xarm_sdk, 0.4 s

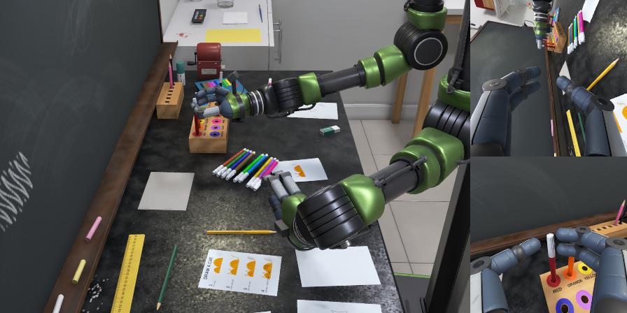R 609 -120 140, 97 -21 -8, -21 -98 2, 20, tips 0 -19 130, 12 18 130, -12 18 131. L 377 262 157, 46 -87 -15, -14 10 -99, 22, tips 0 20 146, 12 -19 147, -12 -18 146. Base. Camera 326 1044 734, 13 -83 -54, -99 -14 -2
right.set_servo_cartesian([609.4, -120.2, 139.5, 169.2, -85.0, -1.3])
right.set_gripper_position(133)
right.move_thumb(0.0, -19.1, 129.6)
right.move_index(11.5, 17.8, 130.3)
right.move_middle(-11.5, 17.7, 130.9)
left.set_servo_cartesian([376.7, 262.1, 156.7, -98.7, -4.1, -151.4])
left.set_gripper_position(147)
left.move_thumb(0.0, 20.1, 145.5)
left.move_index(11.5, -19.1, 146.9)
left.move_middle(-11.5, -18.5, 146.3)
base.move(0.0, 0.0, 0.0)

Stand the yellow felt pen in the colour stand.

right.set_servo_cartesian([602.0, -135.6, 218.5, 111.3, -86.2, 66.9])
right.set_gripper_position(134)
right.move_thumb(0.0, -19.2, 129.5)
right.move_index(11.5, 17.6, 130.2)
right.move_middle(-11.5, 17.5, 131.0)
left.set_servo_cartesian([376.4, 262.1, 156.8, -98.7, -4.1, -151.4])
left.set_gripper_position(146)
left.move_thumb(0.0, 19.4, 145.6)
left.move_index(11.5, -18.9, 147.0)
left.move_middle(-11.5, -18.6, 146.3)
